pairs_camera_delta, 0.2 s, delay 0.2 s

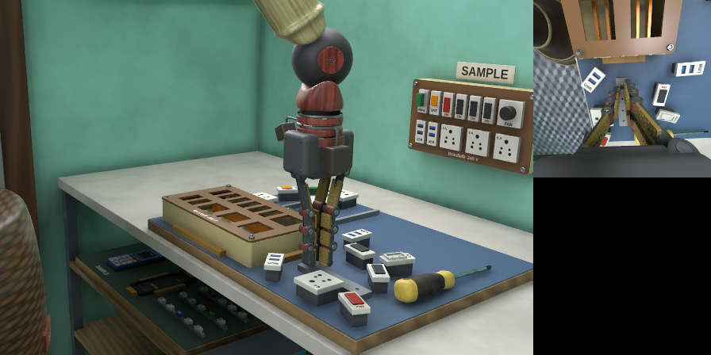R 70 108 895, -2 97 25, 81 -13 58, 8. Camera 380, 2 -97 -25

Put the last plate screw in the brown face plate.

position x=+1 y=-24 z=-6 rotation rx=+0.4 ry=-0.6 rz=+0.2 grip=-8
